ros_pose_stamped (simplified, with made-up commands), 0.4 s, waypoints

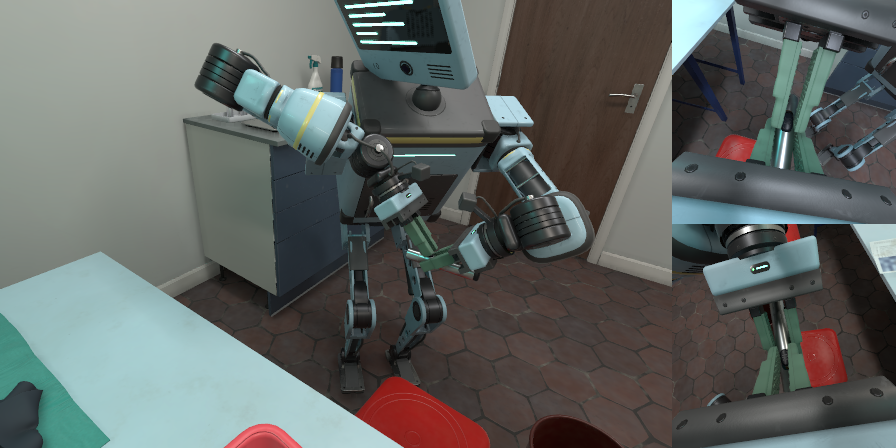R 480 -80 874, 45 50 -74, 74 -67 -1, 12. L 485 -73 845, -51 -57 -64, -75 67 0, 23. Camera 1066 -348 1222, -89 13 -44, 13 99 3
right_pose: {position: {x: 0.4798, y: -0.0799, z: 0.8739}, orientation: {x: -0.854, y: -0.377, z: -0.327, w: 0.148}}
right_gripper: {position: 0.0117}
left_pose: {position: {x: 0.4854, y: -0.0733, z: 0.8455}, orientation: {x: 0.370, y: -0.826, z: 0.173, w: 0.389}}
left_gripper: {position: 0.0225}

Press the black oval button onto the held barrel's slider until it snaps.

right_pose: {position: {x: 0.4799, y: -0.0799, z: 0.8747}, orientation: {x: -0.854, y: -0.377, z: -0.327, w: 0.148}}
right_gripper: {position: 0.0277}
left_pose: {position: {x: 0.4849, y: -0.0731, z: 0.8433}, orientation: {x: 0.371, y: -0.827, z: 0.171, w: 0.387}}
left_gripper: {position: 0.0000}
